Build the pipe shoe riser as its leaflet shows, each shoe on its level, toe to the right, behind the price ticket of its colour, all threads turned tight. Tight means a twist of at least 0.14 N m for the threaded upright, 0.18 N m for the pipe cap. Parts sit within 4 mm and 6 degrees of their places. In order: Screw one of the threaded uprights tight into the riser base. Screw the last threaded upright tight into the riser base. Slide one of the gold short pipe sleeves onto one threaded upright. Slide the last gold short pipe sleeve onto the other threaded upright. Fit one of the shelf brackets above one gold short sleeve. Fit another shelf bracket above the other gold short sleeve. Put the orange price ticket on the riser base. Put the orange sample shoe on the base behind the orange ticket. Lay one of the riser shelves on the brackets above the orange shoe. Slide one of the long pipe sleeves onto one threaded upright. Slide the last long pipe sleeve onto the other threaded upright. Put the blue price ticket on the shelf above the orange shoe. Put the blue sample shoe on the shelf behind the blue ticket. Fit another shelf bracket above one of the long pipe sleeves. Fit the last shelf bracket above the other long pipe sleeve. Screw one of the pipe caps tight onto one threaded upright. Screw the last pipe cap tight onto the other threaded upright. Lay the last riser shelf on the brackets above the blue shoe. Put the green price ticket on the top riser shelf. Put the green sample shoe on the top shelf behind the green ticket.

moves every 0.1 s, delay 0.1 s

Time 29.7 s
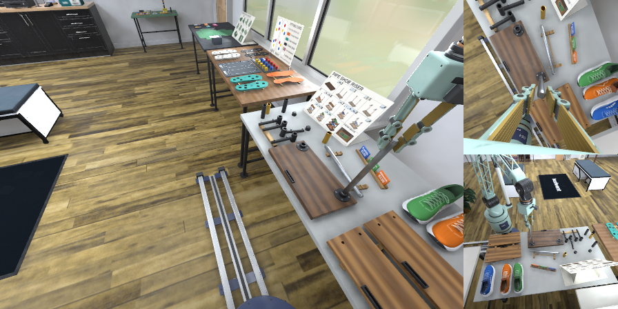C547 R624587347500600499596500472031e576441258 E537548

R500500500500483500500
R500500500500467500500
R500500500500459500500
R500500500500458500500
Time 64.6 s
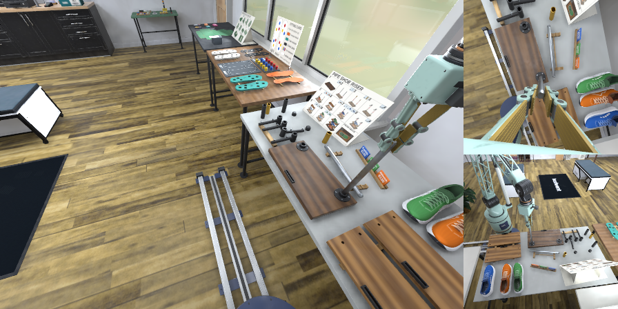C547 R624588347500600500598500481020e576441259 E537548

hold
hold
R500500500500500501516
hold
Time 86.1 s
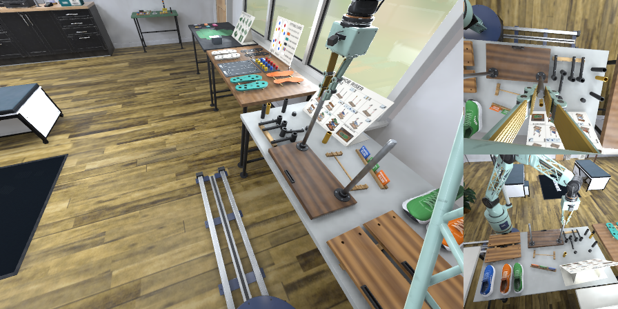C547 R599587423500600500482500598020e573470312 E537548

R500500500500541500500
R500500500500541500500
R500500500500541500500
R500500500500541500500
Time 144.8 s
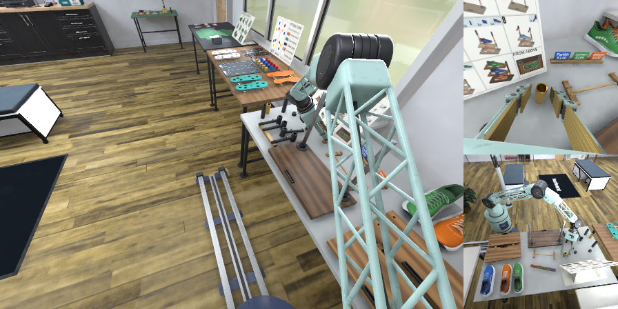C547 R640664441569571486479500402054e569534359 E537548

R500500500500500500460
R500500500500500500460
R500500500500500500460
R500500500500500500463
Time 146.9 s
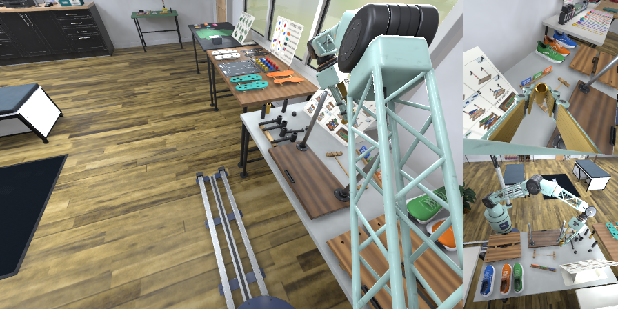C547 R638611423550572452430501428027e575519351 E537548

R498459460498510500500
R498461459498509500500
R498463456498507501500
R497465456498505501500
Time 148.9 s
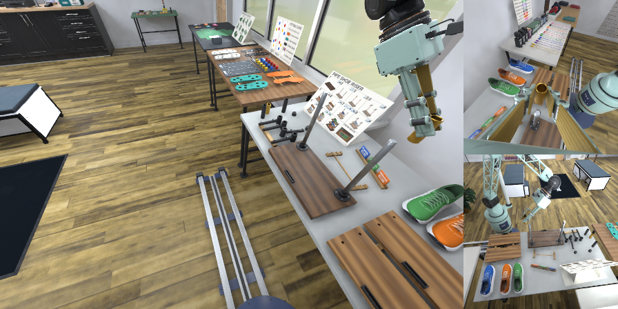C547 R628565341539571441416500445027e569453288 E537548

hold
hold
hold
hold
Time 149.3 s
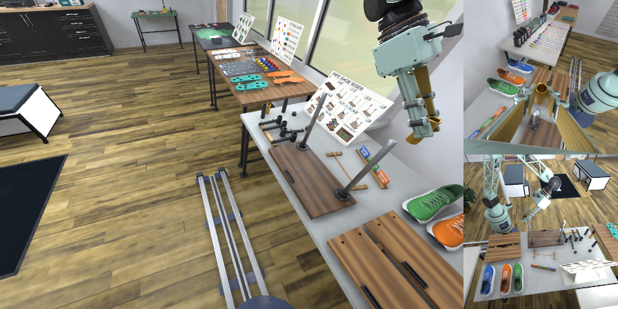C547 R627566341538571441416500446027e569453289 E537548

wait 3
R494501508
R489504516500500501500
R489508518
R493511513
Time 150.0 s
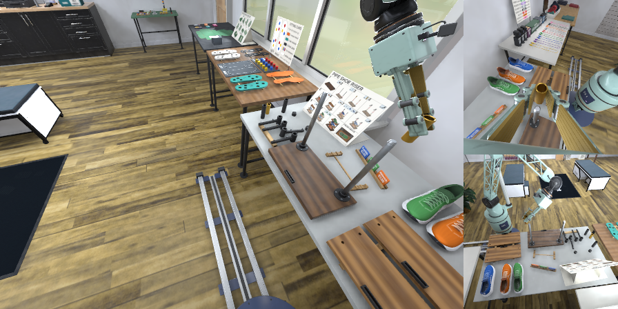C547 R625566344538571441416500446027e569454291 E537548

R497512506
R499511502
R500512500
R500515500
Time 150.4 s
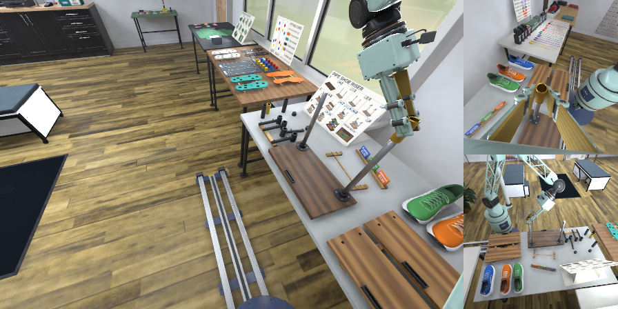C547 R623571348538571440416499446027e568457296 E537548

R500524500
R499533500
R499541500
R499545500
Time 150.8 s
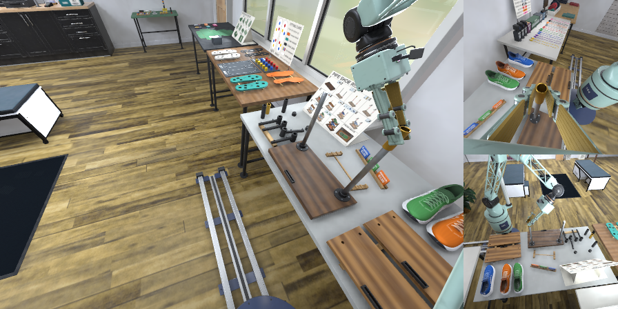C547 R623581348538571440416500446027e569460300 E537548

R500547500
R500547500
R499546500
R499546500
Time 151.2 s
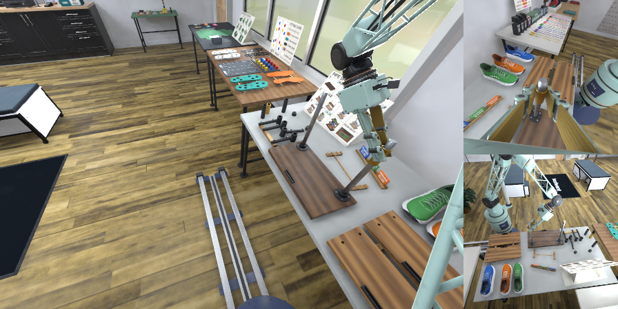C547 R623601348538570440416500446027e571467309 E537548

R499546500
R499546500
R499546500
R499546500
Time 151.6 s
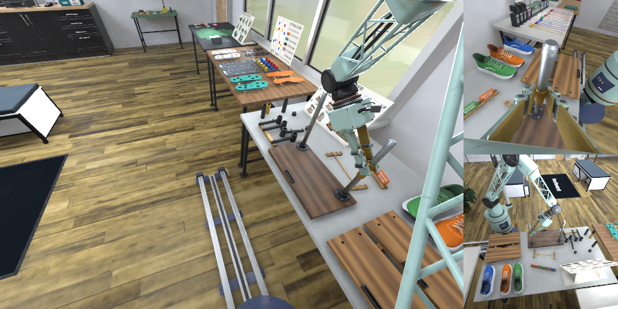C547 R623621348538570440416500446027e573476319 E537548

R499546500
R499544500
R499537500
R499529500
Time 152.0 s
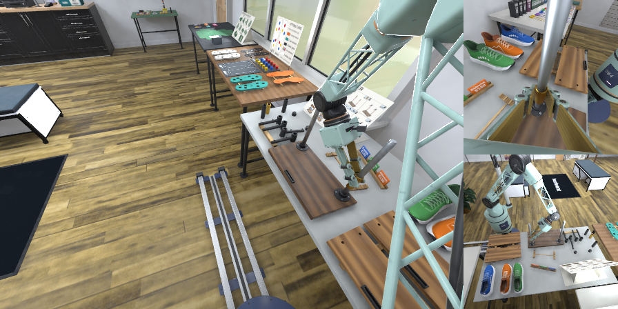C547 R623640348539570440416500446027e575486328 E537548

R499519500
R499512500
R499505500501500501500
hold
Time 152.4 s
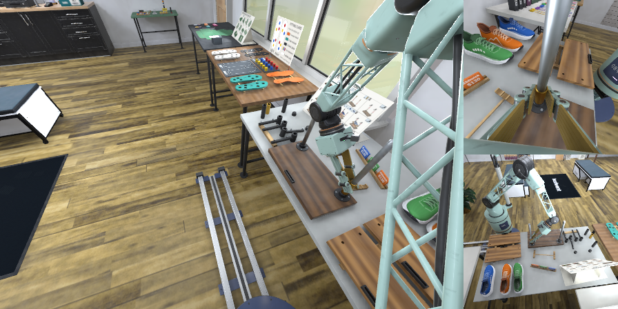C547 R623650348538571440416500446027e576492333 E537548

hold
R500500500500500500500
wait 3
R500500500500500500518
hold
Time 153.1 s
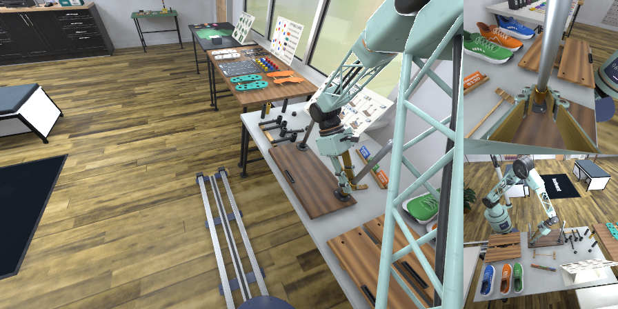C547 R623650348538571441416500446027e576492333 E537548

hold
hold
hold
hold
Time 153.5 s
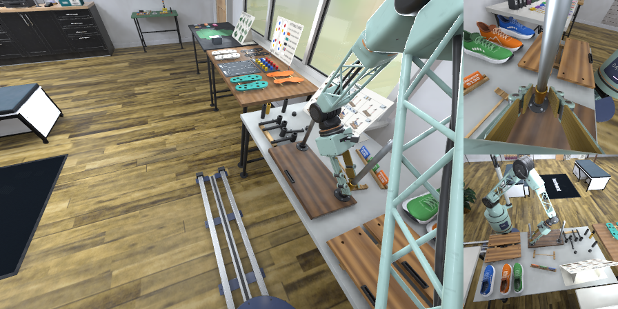C547 R623650347538571441416500446046e577492333 E537548

hold
hold
R496490506500500501500
R491480513
R487471518
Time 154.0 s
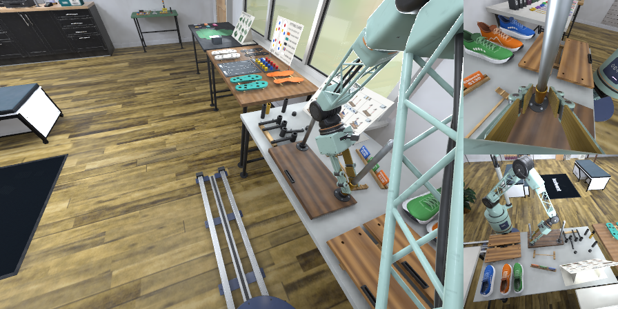C547 R622647349538571441416500446046e576491333 E537548

R485470521500499500500
R480476528500495500500
R472486536500490500500
R466495542499486499500
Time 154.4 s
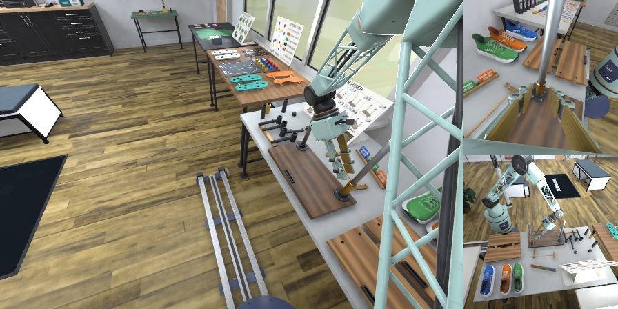C547 R615637360540572444419500442046e570487330 E537548

R464501543499484499508
R464503544499483499500
R464503545500483499500
R464503545501482500500
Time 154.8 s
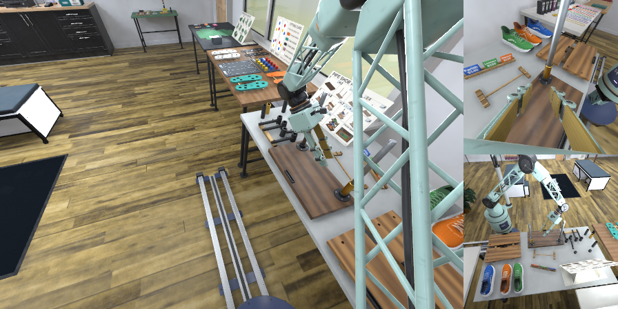C547 R600636377553571453434499425054e555491335 E537548

R465503545501482500500
R467503547501482500500
R469503549501482500500
R472501550501482500500
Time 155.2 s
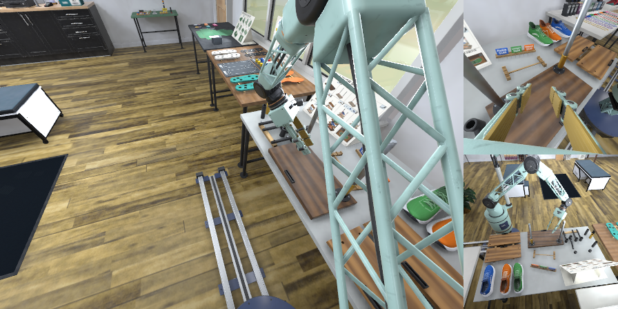C547 R586637397562571467454499411054e541496339 E537548

R475501552502482500500
R479500554502482500500
R482499554502483500500
R485499556502483500500
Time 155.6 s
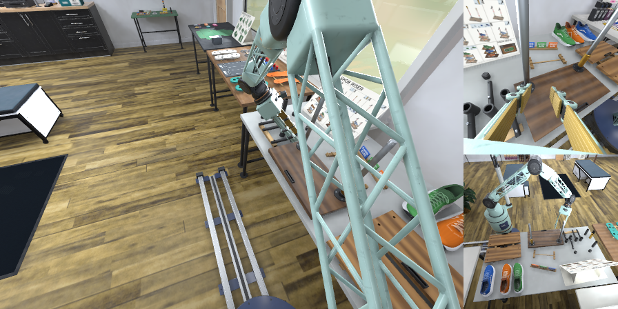C547 R576637418568571482476499403054e531502342 E537548

R487499557502483500500
R491498557502483500500
R493498558502483500500
R496497558503483500500
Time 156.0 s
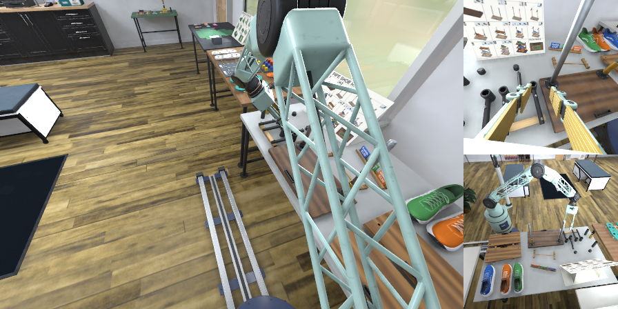C547 R570636442570571497497498400054e527510347 E537548

R498497558503484500500
R500496559503484499500
R501497560503484499500
R501498558503483500500
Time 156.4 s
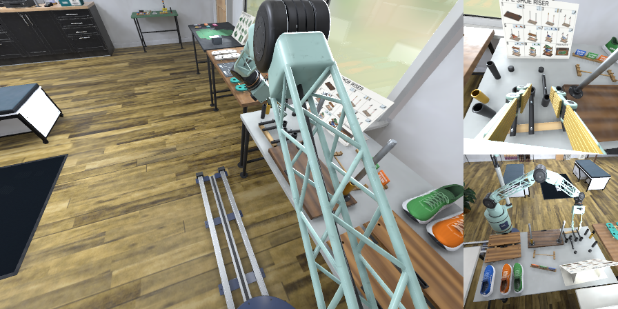C547 R569635466569572510517498402054e527519352 E537548

R500499559503482500500
R498501558503481499500
R495504558503481499500
R492507556504479500500
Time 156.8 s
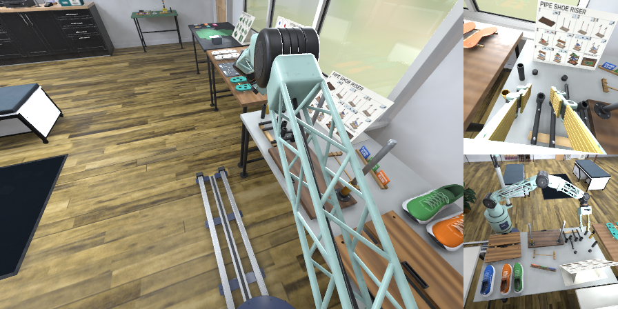C547 R568635489564572525539497408054e529531358 E537548

R489511551504478500500
R486514541504478500500
R484518531504480500500
R485517518504484500500
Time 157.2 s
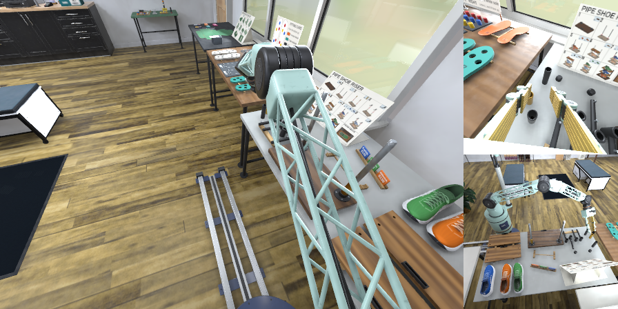C547 R563640508555572542562498422054e530540361 E537548

R487516509503487500500
R490511504502491501500
R494507502501494501500
hold
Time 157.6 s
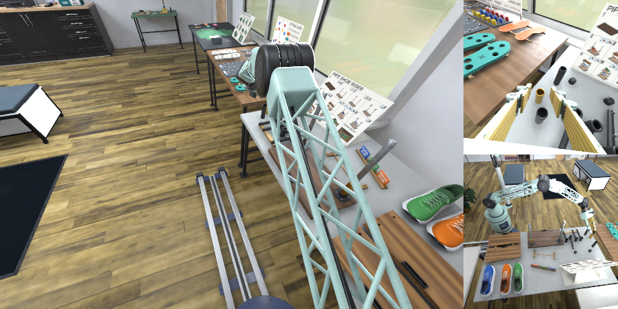C547 R558645512548571552573500432054e530539361 E537548

R499502500
hold
hold
hold
hold
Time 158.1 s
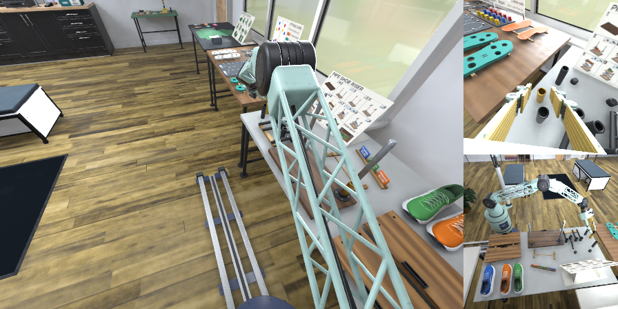C547 R557646512547571553574500433054e530538361 E537548

hold
R504510501
R508520503
R510529506
R509527507
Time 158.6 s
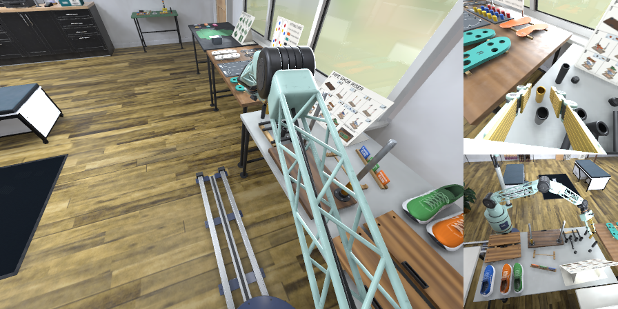C547 R559651513547571552574500433054e531540362 E537548

R507526507
R506523507501499500500
R503516505
R502510504
